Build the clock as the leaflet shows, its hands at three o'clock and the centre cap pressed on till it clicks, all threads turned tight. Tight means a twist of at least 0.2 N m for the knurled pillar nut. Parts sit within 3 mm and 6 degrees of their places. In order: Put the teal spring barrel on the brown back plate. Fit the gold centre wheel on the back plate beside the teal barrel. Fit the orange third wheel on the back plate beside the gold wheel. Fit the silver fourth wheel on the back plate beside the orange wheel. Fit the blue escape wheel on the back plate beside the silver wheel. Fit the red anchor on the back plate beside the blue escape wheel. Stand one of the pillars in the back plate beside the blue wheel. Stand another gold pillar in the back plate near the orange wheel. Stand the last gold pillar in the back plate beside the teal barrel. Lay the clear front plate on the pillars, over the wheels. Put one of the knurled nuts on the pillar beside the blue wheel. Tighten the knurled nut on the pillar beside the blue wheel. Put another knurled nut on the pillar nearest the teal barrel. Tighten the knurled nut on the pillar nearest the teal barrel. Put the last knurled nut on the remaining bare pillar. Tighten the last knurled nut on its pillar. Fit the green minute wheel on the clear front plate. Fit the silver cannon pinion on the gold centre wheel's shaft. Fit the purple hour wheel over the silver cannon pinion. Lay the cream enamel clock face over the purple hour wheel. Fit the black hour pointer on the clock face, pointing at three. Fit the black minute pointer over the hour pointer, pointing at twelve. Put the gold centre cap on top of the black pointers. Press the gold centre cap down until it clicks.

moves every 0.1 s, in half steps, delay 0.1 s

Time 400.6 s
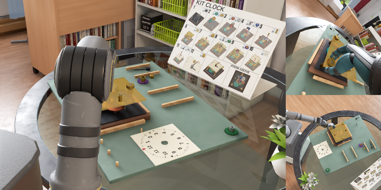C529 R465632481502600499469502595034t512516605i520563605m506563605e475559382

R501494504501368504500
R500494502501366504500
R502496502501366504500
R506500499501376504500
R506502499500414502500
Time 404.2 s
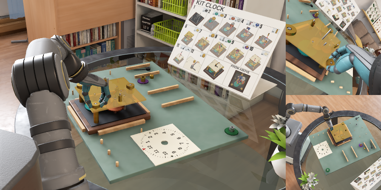C529 R465632481499600500596501529018t511522604i520553605m506553605e453568393

R498496502500616500500t505517495
R498498500500584500500
R498498500500546500500
hold
hold
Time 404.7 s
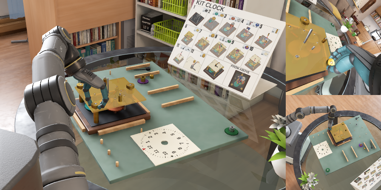C529 R465632481500600500594500466018t511523604i520554605m506554606e451588409

hold
R498496502500500500500
Rt506517495m499488495
hold
R500498500500500500500
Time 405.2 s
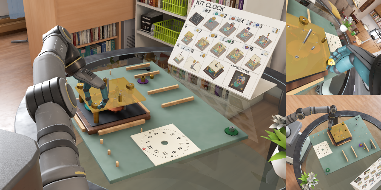C529 R465632481500600500594500465018t512523604i521554605m506554606e452589410

hold
hold
hold
Rt502510497i499495499m499493497
R500496502t500502500i500499500m500499500
Rt500499500i500501500m500501500
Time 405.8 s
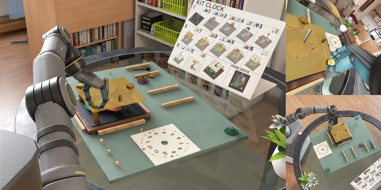C529 R465632481500600500594500465019t513523604i521555605m505554606e452589410

Rt500498500i500501500m501501500
Rt501498500i500502500m500502500
Rt500498500i500502500
Rt500495500i500506500m500507499
Rt500496500m500507499
Rt500497500i499504500m500505499
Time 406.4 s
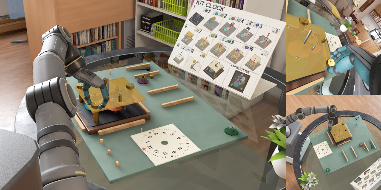C529 R465631481500600500594500465031t513518605i521560605m506561606e452589410

Rm500501500
Rm500499500
hold
R500500500500488500500
R500500500500454500500
R500498500500420500500
R502496500500392500500
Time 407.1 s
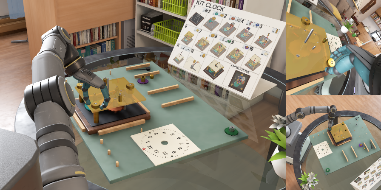C529 R465632481500600500597500478033t513516605i520562605m506562605e450582405

R502498498500378500500
R500498498500372500500
R500498498500368500500
R500498498500368500500
R500498498502368502500
